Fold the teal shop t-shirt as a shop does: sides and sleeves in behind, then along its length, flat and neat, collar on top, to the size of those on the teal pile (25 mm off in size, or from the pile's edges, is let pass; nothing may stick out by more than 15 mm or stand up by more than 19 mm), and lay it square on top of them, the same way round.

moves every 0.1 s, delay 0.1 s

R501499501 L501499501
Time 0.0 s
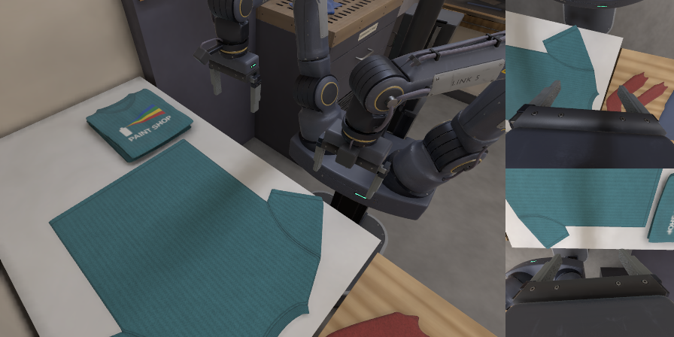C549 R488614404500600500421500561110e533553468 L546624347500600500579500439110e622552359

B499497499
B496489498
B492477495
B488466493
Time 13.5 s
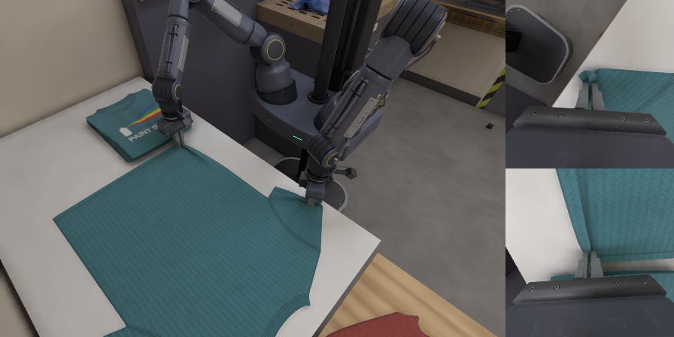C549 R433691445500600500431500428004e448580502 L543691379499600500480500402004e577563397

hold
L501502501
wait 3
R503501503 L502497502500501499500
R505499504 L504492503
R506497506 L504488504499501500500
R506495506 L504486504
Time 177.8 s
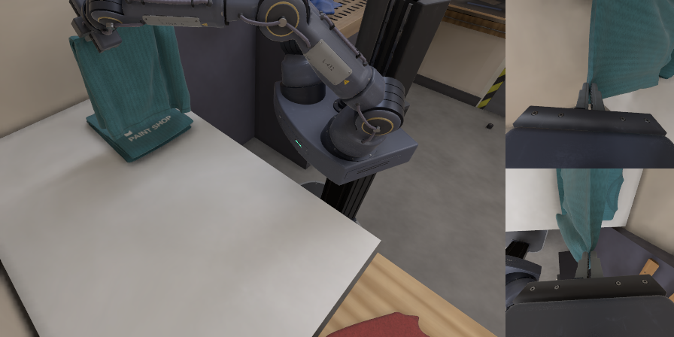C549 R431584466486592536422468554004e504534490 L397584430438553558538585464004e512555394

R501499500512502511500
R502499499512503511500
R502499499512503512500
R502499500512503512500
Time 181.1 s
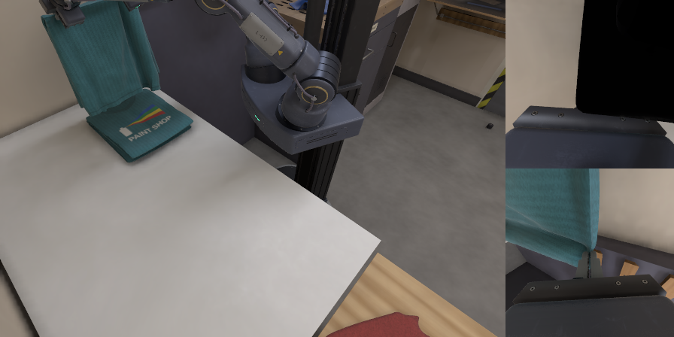C549 R397584500456549576458415531003e475533509 L363584464439553559538585463004e480555426

B526444500
R503498499501500501500 B524447499
B521454499
B517461500
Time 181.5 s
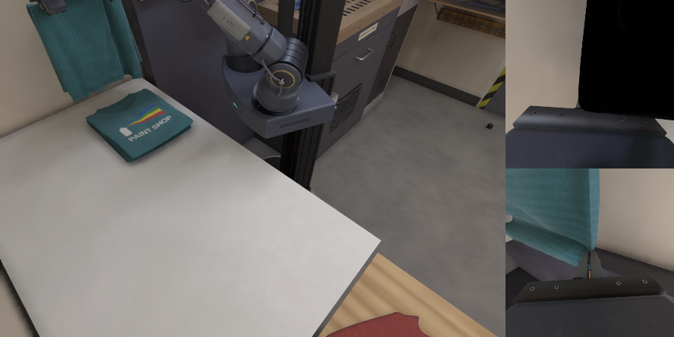C549 R378584519456548576458414530003e456533528 L344584483439553559538585463004e461555444

B513471500
B509479500
B505489500
hold
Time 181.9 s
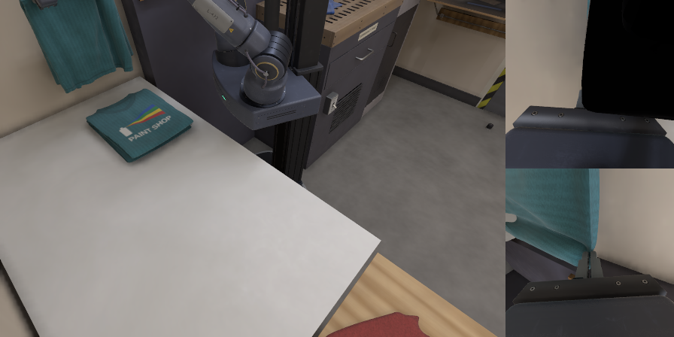C549 R369584528456548576458414530003e446533539 L335584492439553559538585463004e451554455

hold
hold
hold
hold
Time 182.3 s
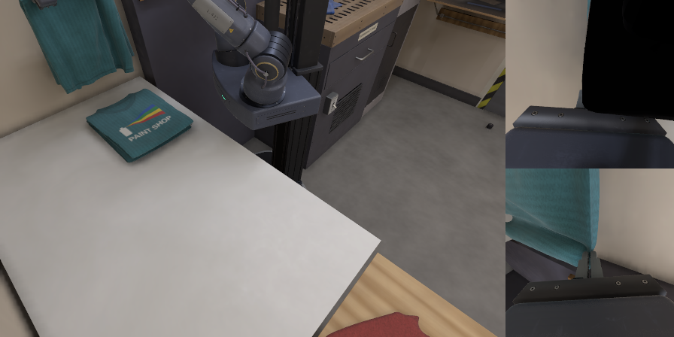C549 R370584527456548576458414530003e445533539 L335584491439553559538585463004e450555455

hold
hold
hold
hold
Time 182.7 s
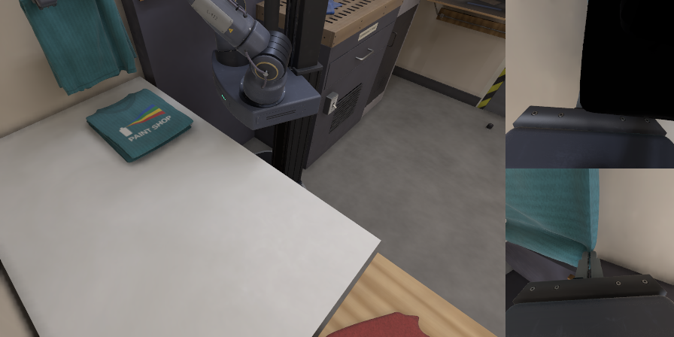C549 R369584528456548576458414530003e445533539 L335584491439553559538585463004e450555456

hold
hold
hold
hold
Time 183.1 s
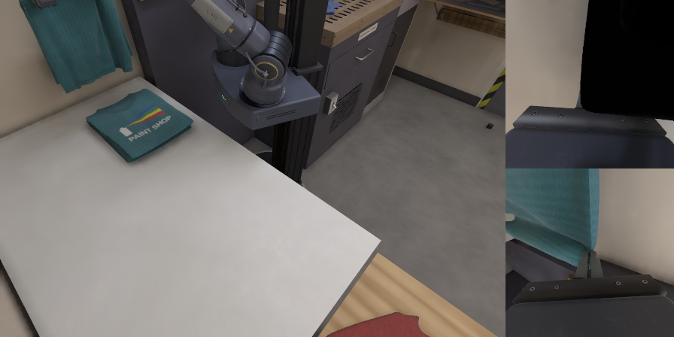C549 R369584528456548576458414530003e445533539 L335584491439553559538585463004e450555455

hold
hold
hold
hold
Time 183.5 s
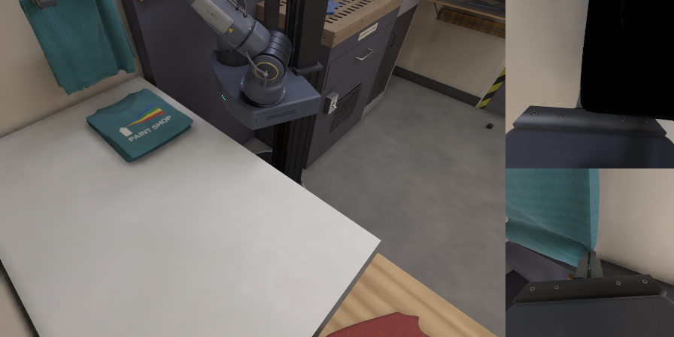C549 R369584528456548576458414530003e445533539 L335584491439553559538585463004e450555455

hold
hold
hold
hold
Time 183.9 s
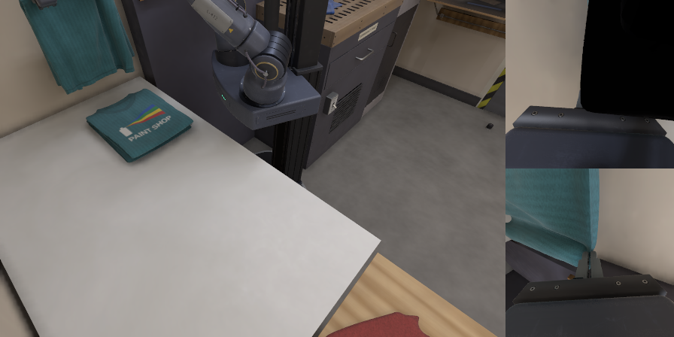C549 R369584528456548576458414530003e445533539 L335584491439553559538585463004e450555455

hold
hold
hold
hold
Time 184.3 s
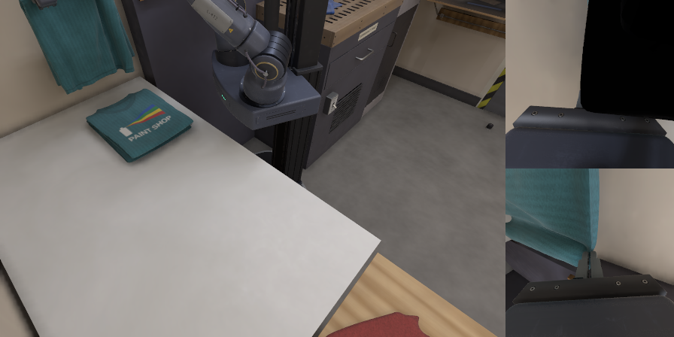C549 R369584528456548576458414530003e445533539 L335584491439553559538585463004e450555455

hold
hold
hold
R499503501 L500503501
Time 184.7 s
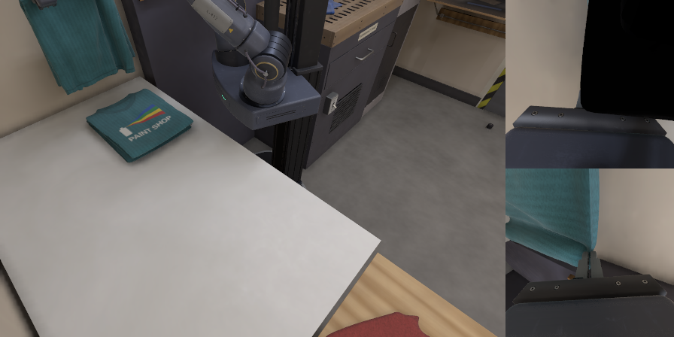C549 R369584528456548576458414530003e445533539 L335584491439553559538585463004e450555455

R498506503500500500500 L498507503
R497509504 L496509503
R496509504499500500500 L496509503501500501500
R496509503 L497509503
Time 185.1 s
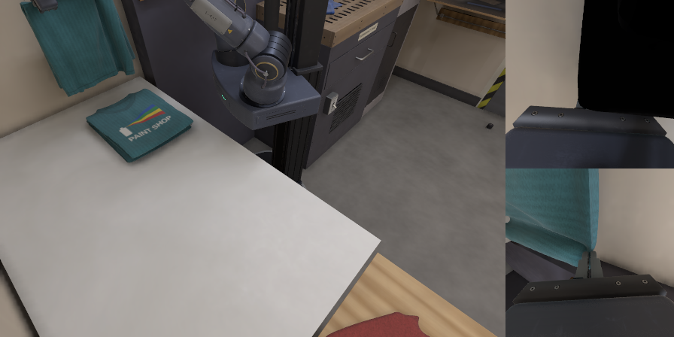C549 R368587529456548576458414530003e444533539 L333587493439553559538585463004e448556456

R497510503 L497510503
R498511502500500500500 L498511503
R498512502 L498512502
R499512502499500499500 L498512502
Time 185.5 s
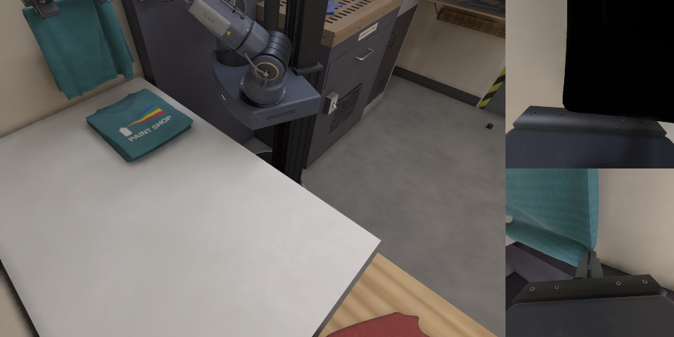C549 R366592530456549575458415531003e442534539 L331592494438552559538585464004e446558456

R499512502 L499512501501500501500
R500513501 L500513501
R501513500 L501514499
R502514499 L502515499
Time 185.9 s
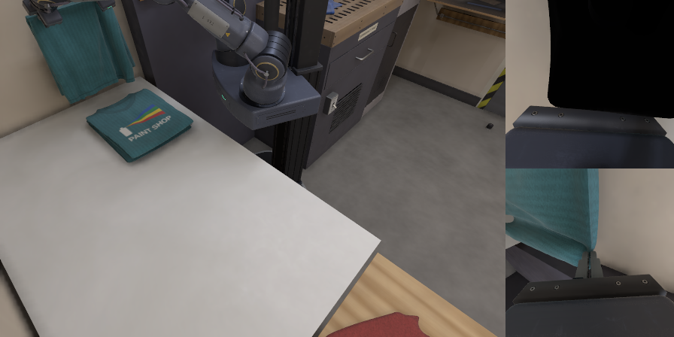C549 R365598531457550575457415532003e441535538 L330598495438551559537586465004e445560456

R503515498 L503516498
R504516497 L504516498
R505517496 L505515496
R506515496 L506514495
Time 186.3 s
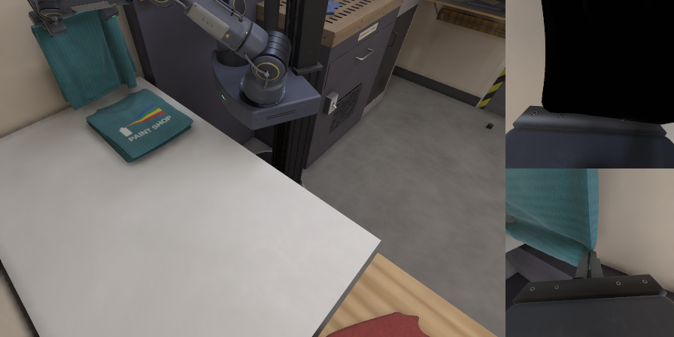C549 R366605530457550575457415532003e439536535 L331605494438551559537586465004e445561454

R507511495 L507512495
R508508494 L508508495
R508505493 L508504493
R510503492 L510502491
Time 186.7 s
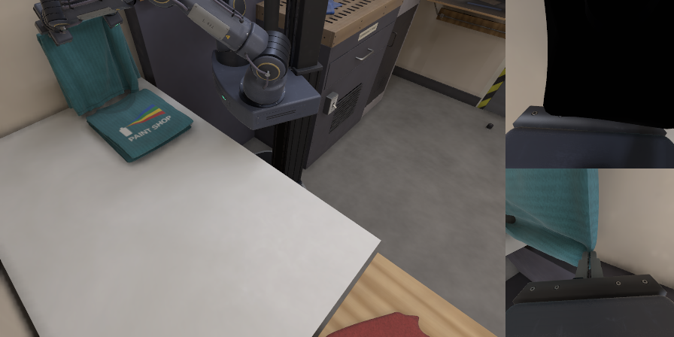C549 R368610528457550575457416532003e438537533 L334610492438551559537586465004e446560451

R513502490 L512502489
R515501488500500500500 L514501488499500500500
R516501487 L516501487
R515501487500500499500 L516501486
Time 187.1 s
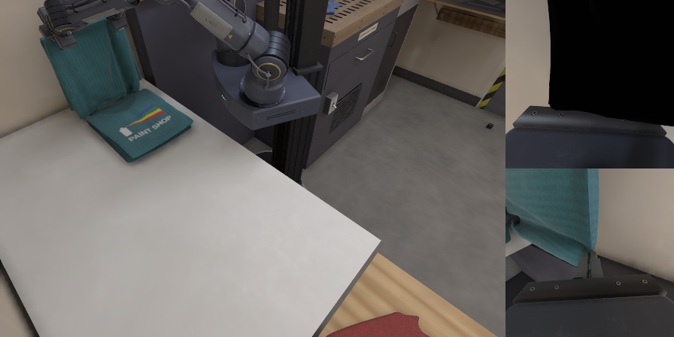C549 R373611523457550575457416532003e439537530 L338611487438552559537585464004e449556447

R515502487 L516502486500500499500
R515502487499500500500 L515502487
R515503488499500500500 L514503488
R514504489 L513504489499500500500e506495495
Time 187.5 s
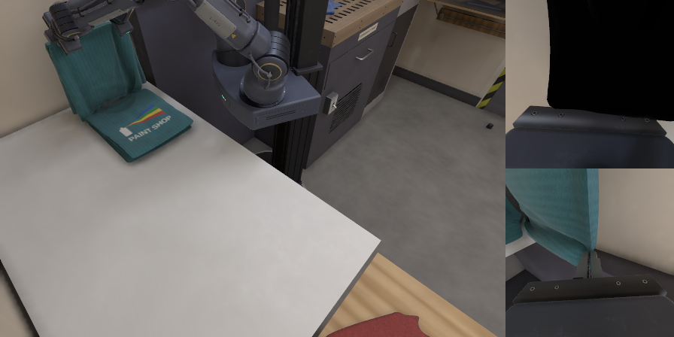C549 R379612517457551574456416533003e440537528 L345612481438553559538585464004e453553442

R512506490 L512506490
R512508491500500499500 L512507490
R512509491 L512508490500500499500
R512509490 L512509491
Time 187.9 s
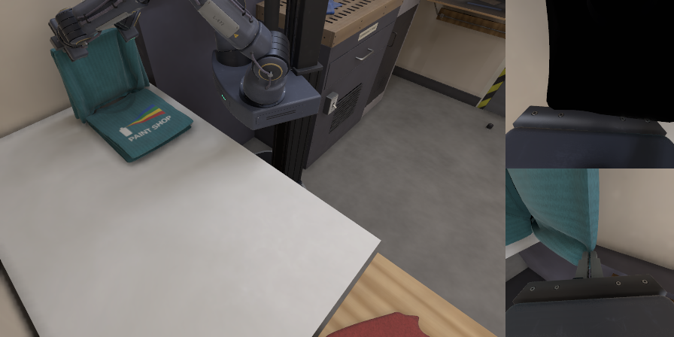C549 R384616513457552574455417533003e441538524 L349615476439553558538585463004e456550439

R511510491499500500500 L511510491
R511511491 L511511491499500500500
R511512492 L510512491
R510511492500500499500 L510511492
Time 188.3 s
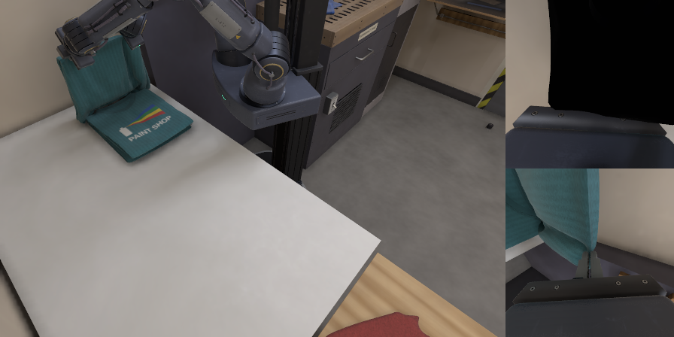C549 R388620508457553574455417533003e441540520 L354620472439554558539584462004e458550435

R510511492 L510511492500500499500
R510511492 L510511492
R510510493499500500500 L510510492
R509509493 L509509493499500500500
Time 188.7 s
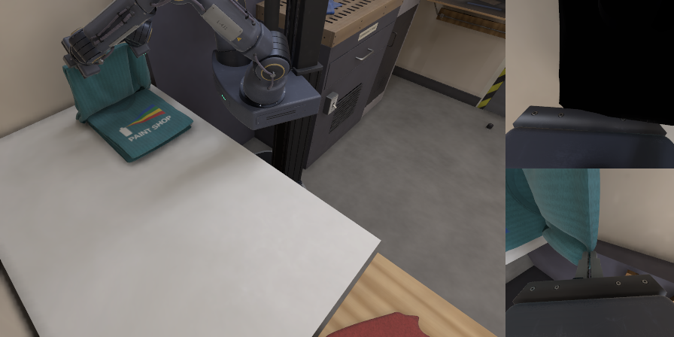C549 R392625505458553573454418533003e441542516 L358625469440555558540583462004e459551431

R509509494 L509508494
R509509494 L509508494
R509508494499500499500 L508507493
R508507494 L508507493499500499500
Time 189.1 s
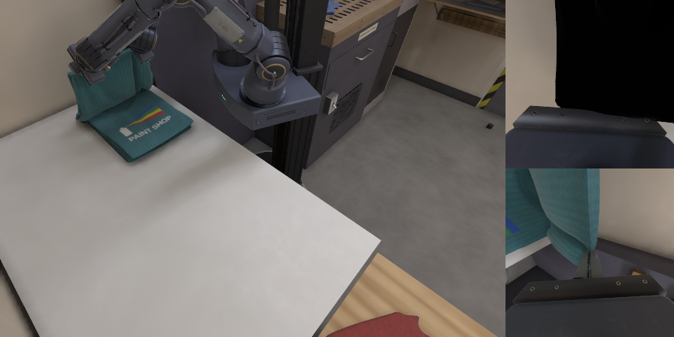C549 R395629502458554573454418534003e441544512 L361629466440556557540583461004e460551428

R507507495499500500500 L507507495
R507506495 L507507496
R507506495499499500500 L507507495
R506506496 L506505495
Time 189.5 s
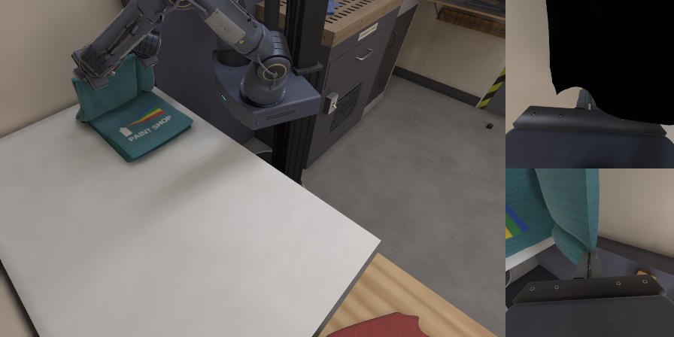C549 R398633499458555572453419535003e441545510 L364633463440557557541582461004e461551425

R506506497 L505505496
R505505497499500501500 L505505496
R505504497 L505504497
L503501499
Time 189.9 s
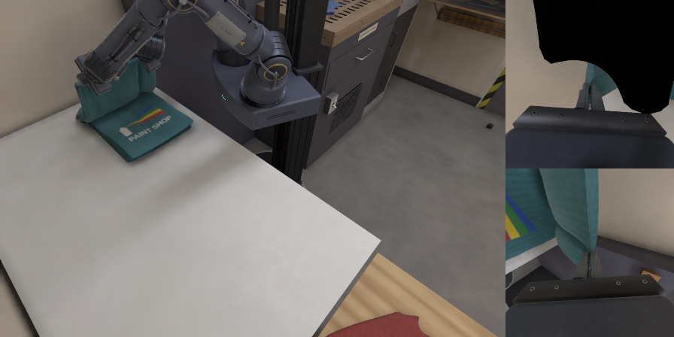C549 R400635497457556571454419536003e442546508 L366635461440557557541582461004e461552423

R502500500 L502500500499500499500
hold
hold
hold
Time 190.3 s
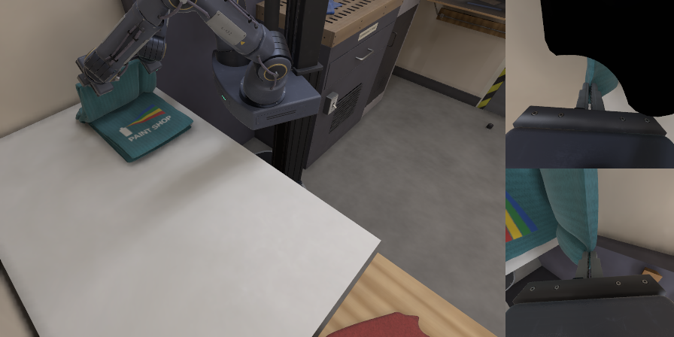C549 R401636497457556571454419536003e442546507 L366636460441558556542582460004e462552423

hold
L500499501
R500499502 L500499502
hold
hold
R501500501
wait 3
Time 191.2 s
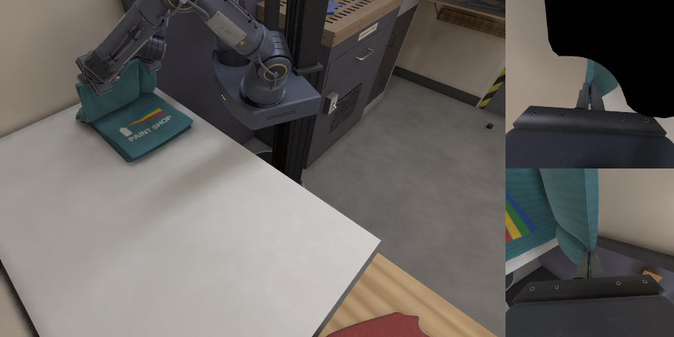C549 R400636497457556571454419536003e442546507 L366636461441558556542582460004e461552423

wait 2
R503500499500499500500 L503500498
R506501497 L505501496
R508501495499499501500 L507501494
R508502494 L508502494500499501500
R509503493499499501500 L508503493
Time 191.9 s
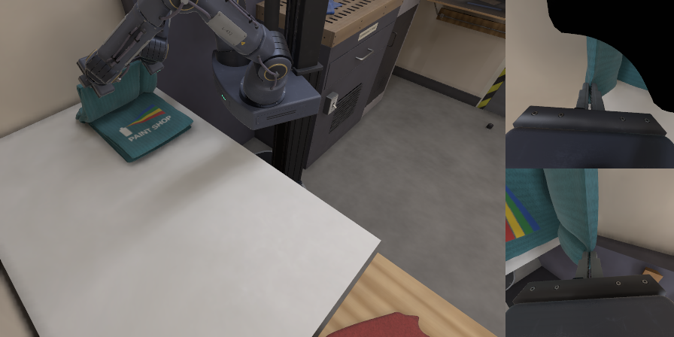C549 R402636495456556570454419536003e443546506 L368636459441558556542582460004e462552422

R510505493499499501500 L509504492
R511505492498499502500 L510505492
R511506492498498502500 L511505491
R512507491 L511506490
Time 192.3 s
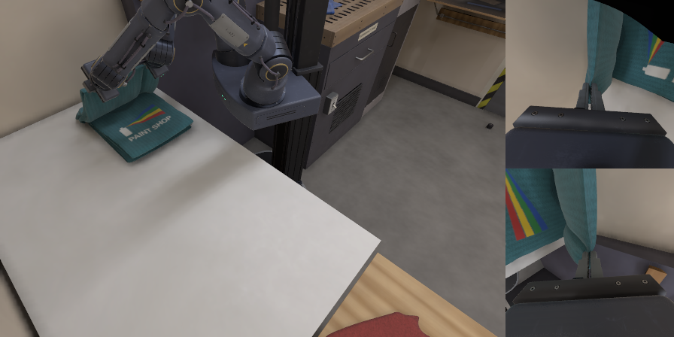C549 R406638492454556568455419537003e445547504 L371638456440557556541582461004e465552419

R512508490499499501500 L512507490
R512508490498499501500 L512509490
R513510490498498501500 L513510490
R514512490498498501500 L513512489e501504494
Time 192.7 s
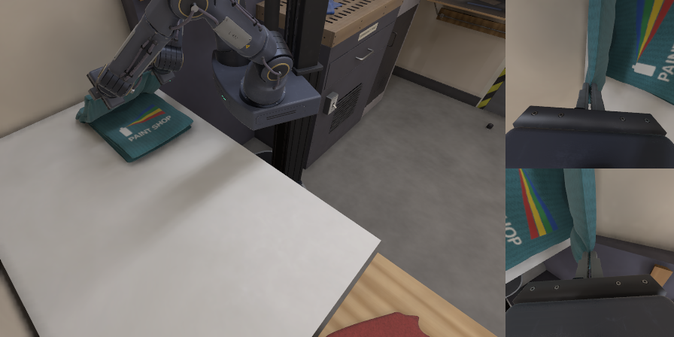C549 R411642487451557566455419537003e447549500 L376642451440557556541582461004e467553415

R514514489498498501500 L513514488499500499500e500504495
R514516489497498501500 L514516489
R514516489497499500500 L514516489499500499500
R514516489497499500500 L513516489499500499500
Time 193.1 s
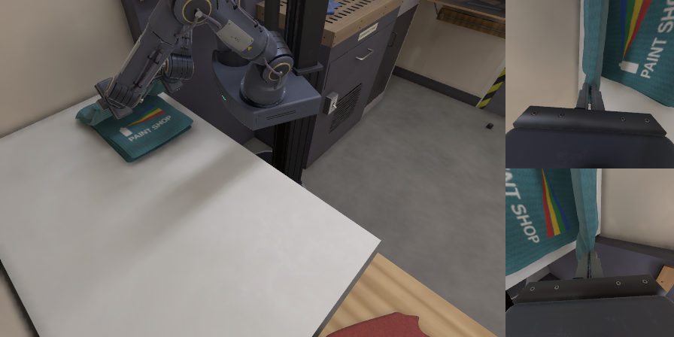C549 R416648482448558563455419538003e450553494 L381648446441558556542581460004e468555411

R513517489497498500500e502511489 L513517489499500498500
R513516490497498501500 L513517490
R512516491497499501500 L512516491498500499500
R512516491497499500500 L511515491
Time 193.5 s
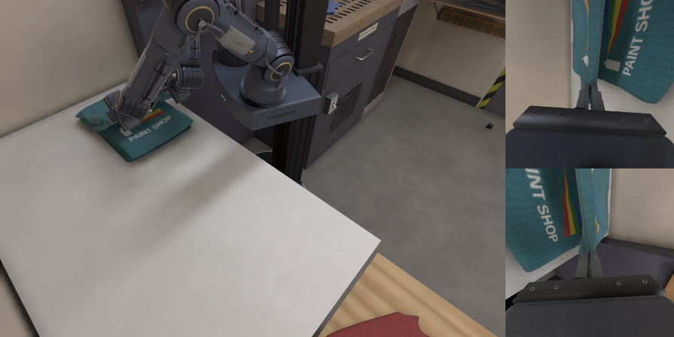C549 R422655477447560559455420540003e452557489 L387655440442560555544580459004e468558407

R511516491497499500500 L511516491499500499500
R511516492498499500500 L511516491499500499500
R511515492498499500500 L510515492498500499500
R510514493497498500500 L509514493
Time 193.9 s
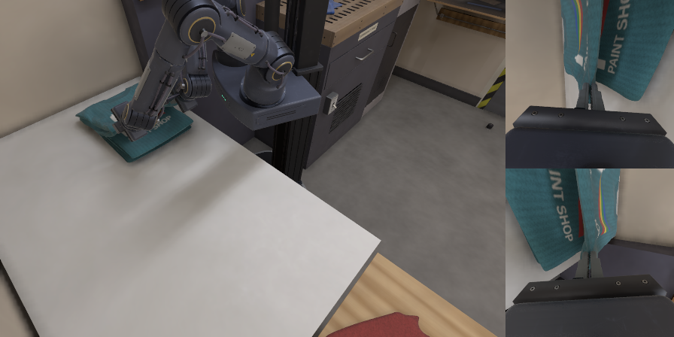C549 R426662473446562556454422542003e454562484 L391662436443562554545579458004e468561404

R509513494 L508513494499500499500
R508512495498499500500 L508512495499500499500
R507510496 L507510495499500499500
R504505498 L504505498
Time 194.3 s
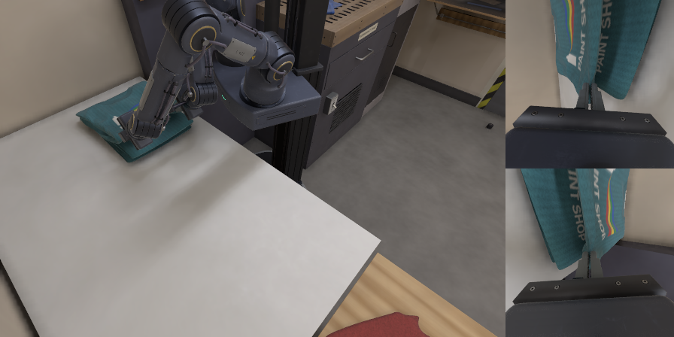C549 R430668469444564554454423544003e456566481 L395669433444563553546577456004e468564401

hold
L500499501
hold
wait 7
B499501500
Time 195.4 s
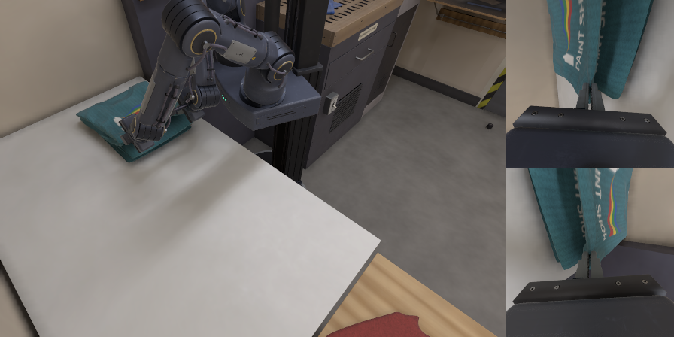C549 R431670468444564553454423544003e457567480 L396670432444564553546577456004e468565400

B496508500
B491520500
B485533499
R503499498500500500500 B479543499
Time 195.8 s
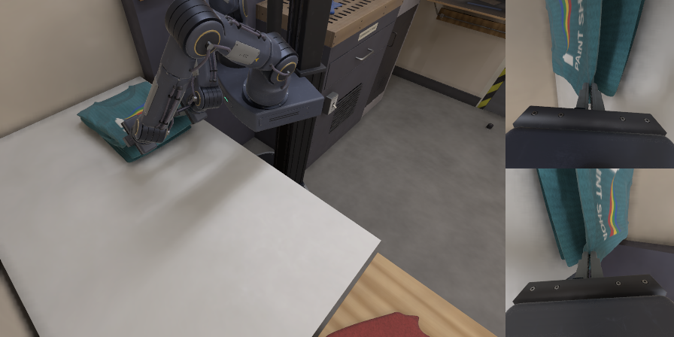C549 R434670465445564553453423544003e460567477 L399670429444564553546577456004e471565398

B476550499
B474556500
B473557500
B473555499
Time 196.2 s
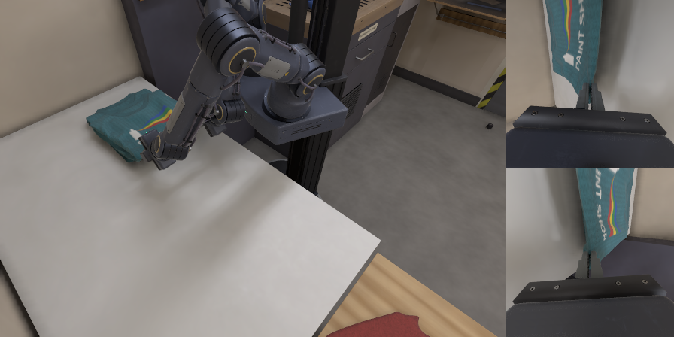C549 R452670448445564553453423544003e476567462 L417670411444564553546577456004e488565382

B476550499
B480544500
B484534500
B489523500
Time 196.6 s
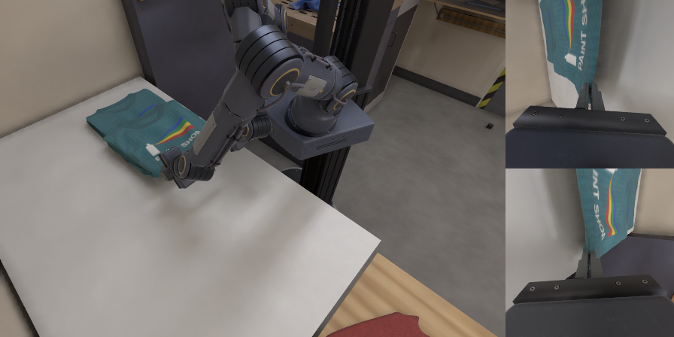C549 R469670432445564553454423544003e493567445 L434670396444564553546577456004e505565365

B495510500
hold
hold
B500501500
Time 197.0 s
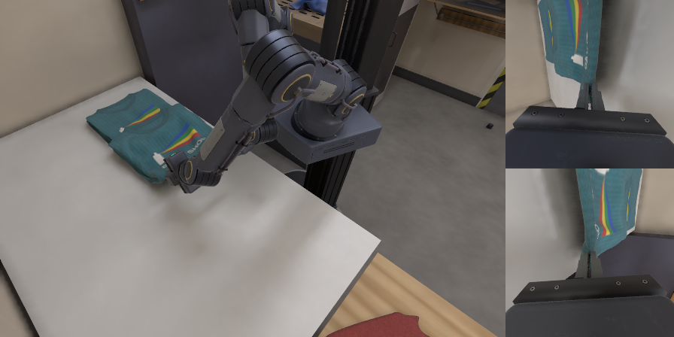C549 R472670429445564553453423544003e498567441 L437670393444564553546577456004e509565361

hold
hold
hold
hold
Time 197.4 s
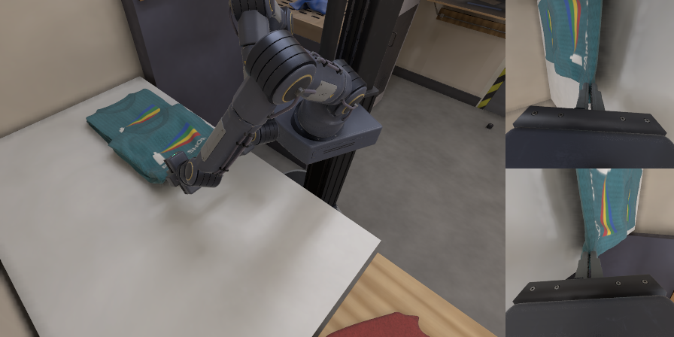C549 R472670429445564553453423544003e499567440 L437670392444564553546577456004e510565361

hold
hold
B499501500
B495509500
B489523500
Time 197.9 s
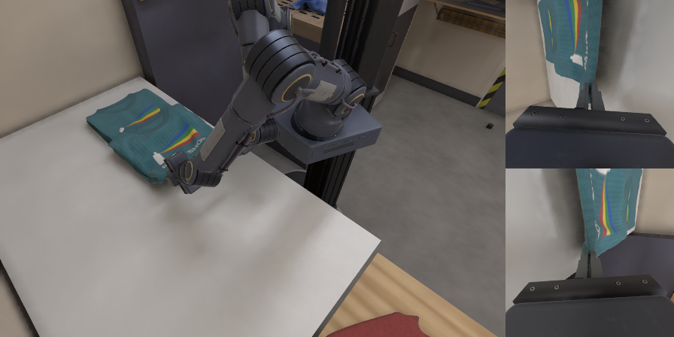C549 R472670429445564553453423544003e499567440 L437670393444564553546577456004e510565361

B483536499
B478546499
B476551499
B476552500
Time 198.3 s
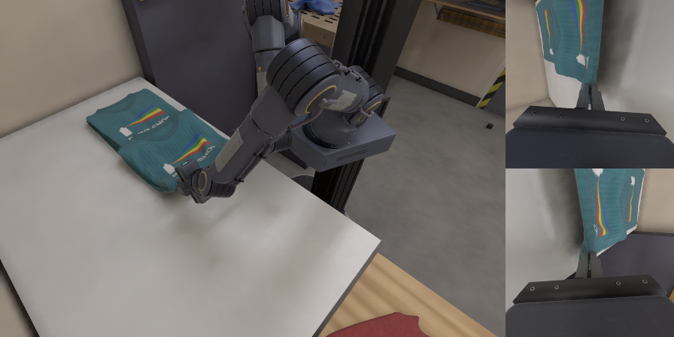C549 R483670419445564553453423544003e510567430 L448670383444564553546577456004e521565350

B479545500
B482536500
B488524499
hold
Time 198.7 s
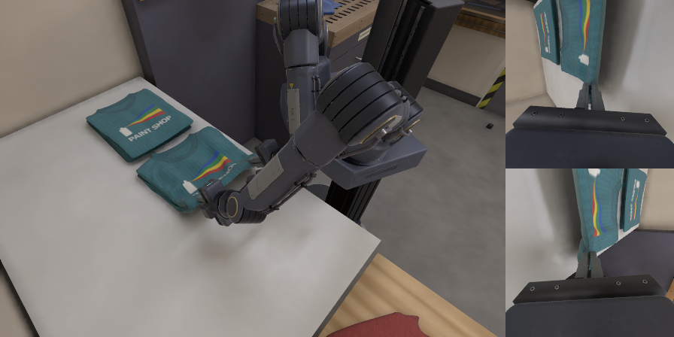C549 R499670403445564553454423544003e525567415 L464670367444563553546577456004e536565335

hold
hold
hold
hold
